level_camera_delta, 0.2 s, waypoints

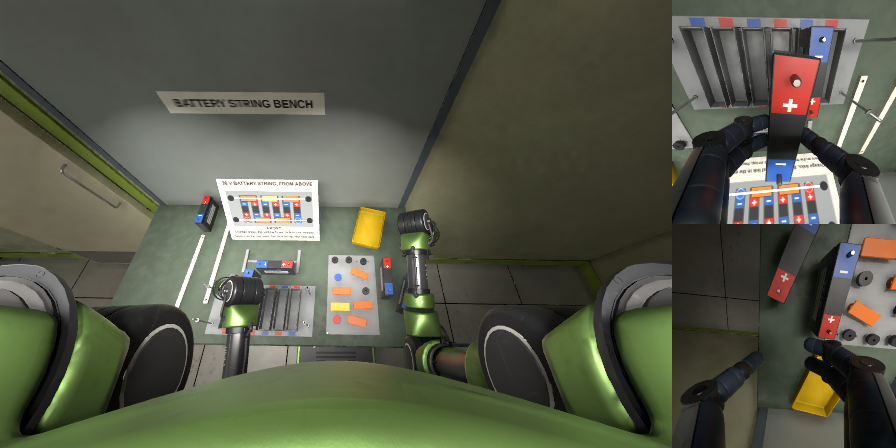R 293 781 336, 0 100 0, -99 0 -17, 44, tips 0 -31 145, 12 30 147, -12 30 147. L -315 773 184, -8 98 20, -99 -10 11, 28, tips 0 23 144, 12 -22 147, -12 -23 147. Base. Head 0 60. Camera 1834, 0 87 50, 100 0 0

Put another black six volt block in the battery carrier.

R500500500500500500501t500500501i500500500m500500500 L492530474502487501486t500473489i500526489m500525489 B500500500 E500500
